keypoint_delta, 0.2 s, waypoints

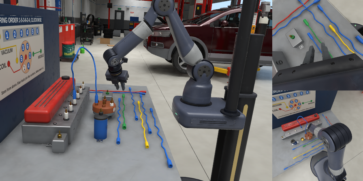R -63 362 1325, 19 81 56, 95 -1 -31, 23. Base. Camera 1293, 2 27 96, 100 -6 0

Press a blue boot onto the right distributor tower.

R509535507476477525480478540 B500500500
